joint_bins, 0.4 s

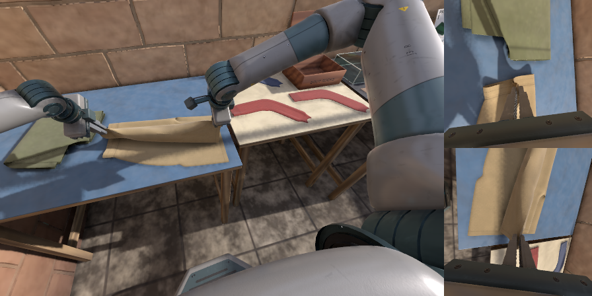R joints 109 35 -117 124 -116 72 12, 610 -164 118, 47 -5 -88, 87 -10 48, 7. L joints 88 46 -95 101 64 -66 -35, 736 256 83, 48 -5 -88, 87 -10 48, 7. Torso joints 646. Base. Head -19 50. Camera 128 -24 566, 60 -21 -77, -32 -95 0

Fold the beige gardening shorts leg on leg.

139 126 134 92 170 123 82 15 136 115 131 100 154 118 105 14 128 128 128 128 128 128
